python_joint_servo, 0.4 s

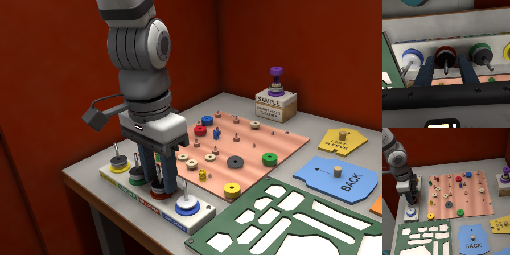R joints 8 33 130 1 17 23, 449 -54 40, 0 0 -100, 52 85 0, 41. Torso joints 526. Base. Camera 7 -243 368, 86 25 -45, 23 -97 -9
arm.servo_j([0.142, 0.571, 2.274, 0.015, 0.294, 0.393])
arm.gripper.move(0.041)
torso.move(0.526)
base.move(0.000, 0.000, 0.000)

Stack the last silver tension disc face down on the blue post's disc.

arm.servo_j([0.144, 0.517, 2.276, 0.013, 0.347, 0.384])
base.move(0.000, 0.000, 0.001)
